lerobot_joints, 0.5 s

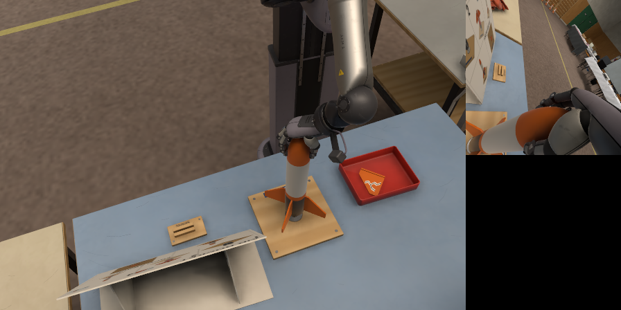R joints 135 -11 -10 82 -15 -77 132, 491 -234 1060, 0 0 -100, -62 -79 0, 41, tips 7 11 104, 21 63 106, 4 66 105, -11 59 102. Torso joints 834. Base. Camera 994 -426 1780, -60 6 -80, 21 97 -8
{"j1.pos": 135.0, "j2.pos": -10.6, "j3.pos": -9.8, "j4.pos": 81.8, "j5.pos": -15.5, "j6.pos": -77.3, "j7.pos": 132.1, "grip.pos": 51, "thumb_x.pos": 6.9, "thumb_y.pos": 11.1, "thumb_z.pos": 104.0, "index_x.pos": 21.1, "index_y.pos": 63.5, "index_z.pos": 105.6, "middle_x.pos": 4.5, "middle_y.pos": 66.0, "middle_z.pos": 105.1, "ring_x.pos": -10.8, "ring_y.pos": 58.7, "ring_z.pos": 102.0, "t1.pos": 833.8, "forward.pos": 0.0, "left.pos": 0.0, "turn_left.pos": 0.0}

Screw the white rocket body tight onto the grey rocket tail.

{"j1.pos": 133.7, "j2.pos": -10.2, "j3.pos": -10.6, "j4.pos": 79.5, "j5.pos": -13.2, "j6.pos": -80.2, "j7.pos": 134.8, "grip.pos": 32, "thumb_x.pos": 22.3, "thumb_y.pos": 37.1, "thumb_z.pos": 99.2, "index_x.pos": 16.9, "index_y.pos": 48.4, "index_z.pos": 102.5, "middle_x.pos": 3.6, "middle_y.pos": 55.9, "middle_z.pos": 102.8, "ring_x.pos": -10.6, "ring_y.pos": 56.6, "ring_z.pos": 101.6, "t1.pos": 833.9, "forward.pos": 0.0, "left.pos": 0.1, "turn_left.pos": 0.0}
